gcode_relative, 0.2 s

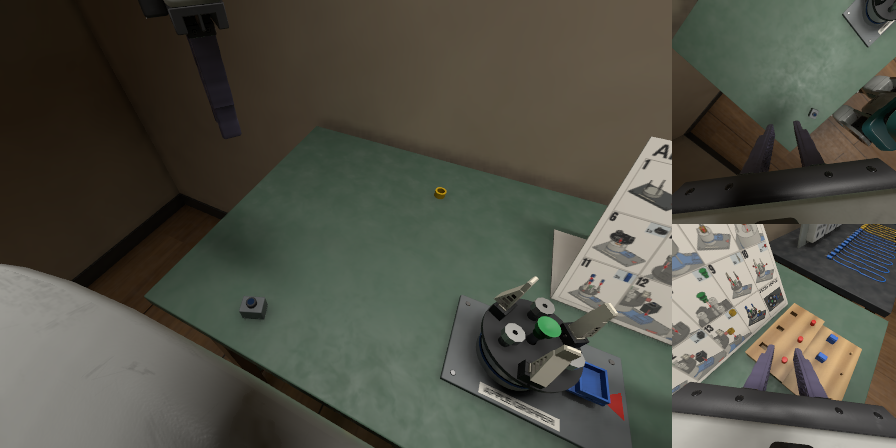R 422 -435 110, 34 -58 -74, -87 -50 0, 36. L 400 329 307, 0 0 -100, -61 -79 0, 36. Base. Camera 139 34 512, 59 29 -76, 44 -90 0

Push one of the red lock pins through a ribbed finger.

T1 G91 G1 X-1.1 Y-8.7 Z-21.2 A-1.2 B-0.7 C0.0 S35.9
